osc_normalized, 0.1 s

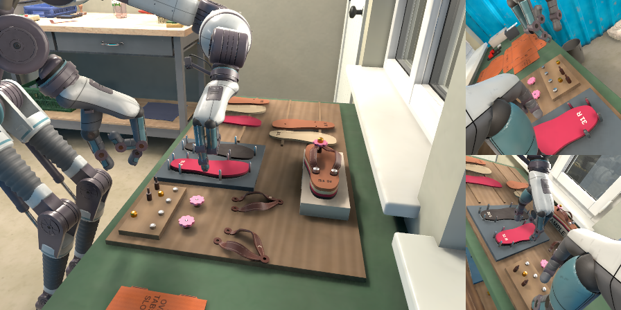R 533 -369 135, -1 0 -100, 85 53 0, 12, tips 22 35 153, 23 81 155, 8 55 93. L 651 -182 63, 0 -1 -100, -4 100 -1, 46, tips 21 -12 153, 21 -104 154, 9 -54 92. Base. Camera 880 -910 464, -21 86 -47, 97 23 0

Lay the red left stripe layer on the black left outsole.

[0.000, 0.000, 0.000, 0.000, 0.000, 0.000, 0.80, 0.000, 0.000, 0.000, 0.000, 0.000, 0.000, 0.000, 0.000, 0.000, -0.009, 0.113, 0.031, 0.000, 0.000, 0.000, 0.29, 0.000, -0.015, 0.000, 0.000, 0.018, 0.000, 0.000, 0.000, 0.000, 0.000, 0.000, 0.000]
